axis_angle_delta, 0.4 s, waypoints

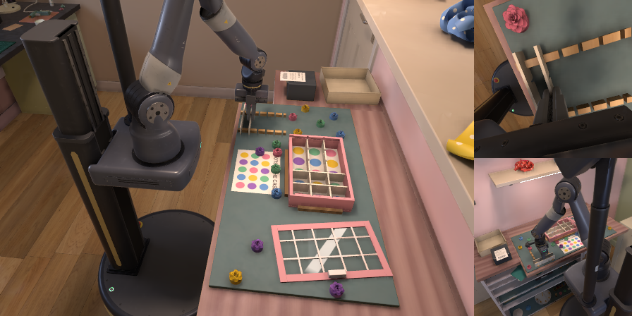R 337 225 38, 0 0 -100, 100 -1 0, 4. Base. Camera 391 -794 734, -8 75 -66, 99 10 0

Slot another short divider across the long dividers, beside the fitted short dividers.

position: 0.0 0.0 1.5; gripper: 0.0
base: 0.0 0.0 0.0
